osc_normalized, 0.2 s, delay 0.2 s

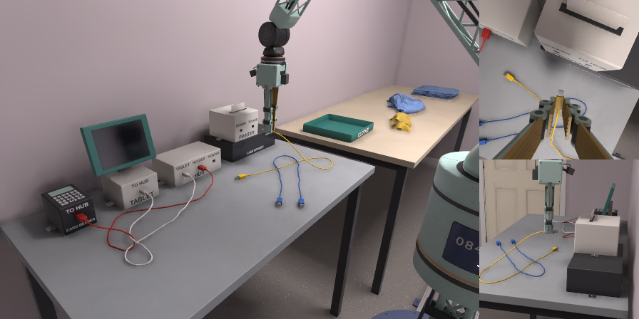R 18 -734 978, 2 1 -100, -96 -26 -2, 16. Camera 1011 -2 1358, -69 -61 -39, -67 74 1

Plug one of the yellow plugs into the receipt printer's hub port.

[-0.020, -0.130, -0.034, 0.002, 0.007, -0.125, 1.00]
